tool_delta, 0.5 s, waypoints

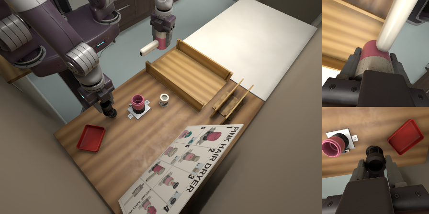R -184 521 303, 0 100 0, -68 0 -73, 42. L 27 497 642, 0 100 1, -85 0 53, 58. Base. Camera 1551, 4 87 50, 100 -5 0

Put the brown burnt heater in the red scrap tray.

R483600535500500500494 L500500500501500500490 B501500500
